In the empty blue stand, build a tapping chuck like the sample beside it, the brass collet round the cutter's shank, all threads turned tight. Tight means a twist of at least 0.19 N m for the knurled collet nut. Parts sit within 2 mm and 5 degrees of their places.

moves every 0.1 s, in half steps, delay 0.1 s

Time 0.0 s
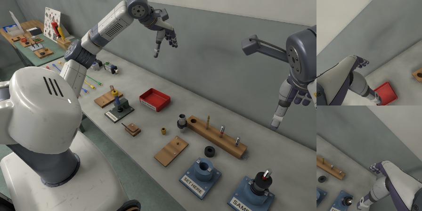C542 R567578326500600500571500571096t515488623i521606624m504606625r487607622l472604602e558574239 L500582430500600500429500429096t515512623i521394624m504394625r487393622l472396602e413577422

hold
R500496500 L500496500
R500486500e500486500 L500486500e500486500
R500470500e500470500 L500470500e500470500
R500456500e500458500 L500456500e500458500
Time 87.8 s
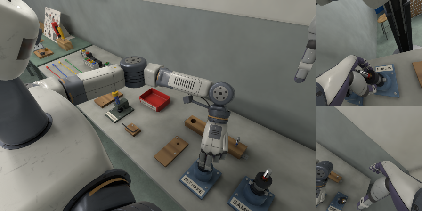C542 R567546326500600500571500571096t515488623i521606624m504606625r487607622l472604602e559543240 L528636334500600500533500595040t515482624i524428626m506428626r490460566l479461560e469585395

Lt500493499i500505499m500504498r500500499
L500500502t501483497i499509498m500508497r500500497l500500498
Lt502474494i499513496m500511495
Li498513497m500512496r500500497l501500497
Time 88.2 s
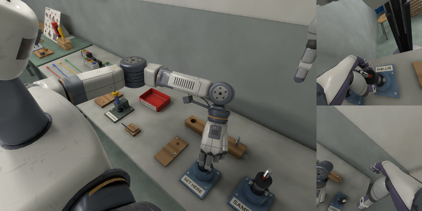C542 R567546326500600500571500571096t515488623i521606624m504606625r487607622l472604602e559543240 L528636334500600500533500595036t515480624i524429625m506430625r490460565l479461559e469585395

L500498502500510500500t502475494i498514497m500513496r500500497l501499497
L500500500500536500500r500500497
L500500498500562500500i498515496r500500497l500500498
L500500498500572500500r500500497l500500498
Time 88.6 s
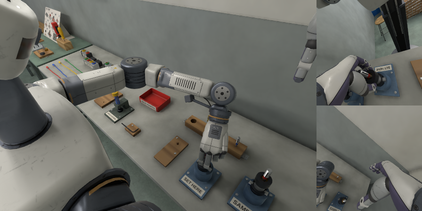C542 R567546326500600500571500571096t515488623i521606624m504606625r487607622l472604602e559543240 L528636334500600500547500588034t518479624i523429626m506431625r490460561l479460555e473585389

L498500500500574500500e537486440
L496500503502576500500t493476493m500509497r500499497l500499498
L496500503502564500500t490476493l500499498
L498500502500538500500
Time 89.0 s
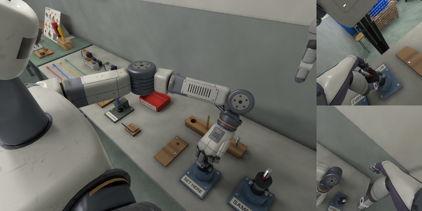C542 R567546326500600500571500571096t515488623i521606624m504606625r487607622l472604602e559543239 L528636333500600500585500553033t524479624i523429626m505433625r490460558l479460553e480583378

Lt486476493i500516496r499499499l500499498
hold
hold
Lr500498499
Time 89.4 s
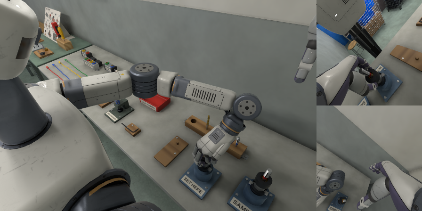C542 R567546326500600500571500571096t515488623i521606624m504606625r487607622l472604602e559543239 L528636333500600499589500545033t518478624i524428626m505433625r490458556l478458551e481583376

Lt496480495i499514497m501506498r500499499
Lt497492498i500506499m500503499
Lt500501500i500499500m500499500r500501501
Lt500503500i500497500m500497500r500501501
Lt500504500i500495500m500495500
Lt499509500i500490500m501486500r500500503l501502502
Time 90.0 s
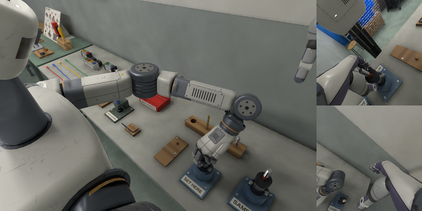C542 R567546326500600500571500571096t515488623i521606624m504606625r487607622l472604602e559543239 L528636333500600500590500544038t518481624i524426626m505431625r490458557l478458551e481583376

Lt498508500i500493500m501486500r500501504l500502505
Lt498504500i500497499m501490500r500503504l500501504
Lt498502500i500499499r500501506l500501506
L500482500500494500500t499502500i500498500m501499500
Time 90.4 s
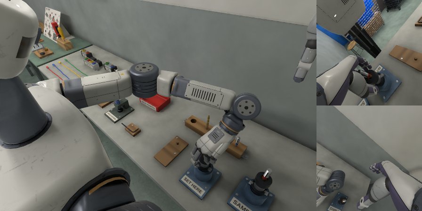C542 R567546326500600500571500571096t515488623i521606624m504606625r487607622l472604602e559543239 L528636334500600500590500544055t516488624i524419625m506417625r490460561l478460555e481583376

L500458500500486500500l501501504
L500436500500480500500m500499500r500500502e494456520
L498428500500476500500e493440526
L492430502500472500500r500500501e486448531
